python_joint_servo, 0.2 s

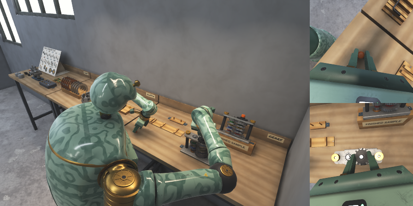R joints 90 14 -76 91 91 -91 -117, 566 46 1008, 40 32 -86, 64 -77 1, 34. L joints 108 72 -125 125 126 -118 58, 283 395 879, -42 29 -86, 57 82 0, 20. Torso joints 296. Base. Camera 40 -594 1648, 32 81 -49, 93 -37 -2
right.servo_j([1.574, 0.239, -1.335, 1.583, 1.580, -1.595, -2.046])
right.gripper.move(0.034)
left.servo_j([1.893, 1.265, -2.188, 2.182, 2.205, -2.058, 1.014])
left.gripper.move(0.020)
torso.move(0.296)
base.move(0.000, 0.000, 0.000)

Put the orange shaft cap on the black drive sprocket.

right.servo_j([1.601, 0.347, -1.309, 1.676, 1.652, -1.629, -2.050])
right.gripper.move(0.060)
left.servo_j([1.920, 1.110, -2.155, 2.178, 2.275, -2.086, 1.014])
left.gripper.move(0.000)
